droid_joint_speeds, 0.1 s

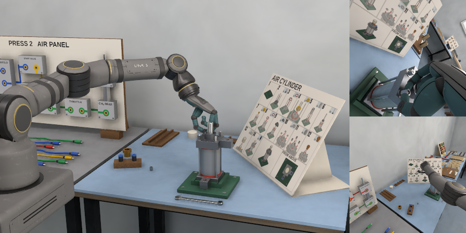R joints -1 81 -79 49 40 73 54, 521 -334 951, -18 2 -98, -14 -99 0, 1, tips 13 29 91, 16 47 92, 5 37 53. Torso joints 582. Base. Camera -850 -769 1414, 90 35 -27, 35 -94 -2

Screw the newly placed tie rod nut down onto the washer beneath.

[-0.57, -0.46, 0.30, 1.31, 0.16, -1.37, -1.60, 1.00, -0.010, -0.055, 0.025, -0.007, 0.050, 0.025, 0.000, 0.000, 0.000, 0.000, 0.000, 0.000, 0.00]
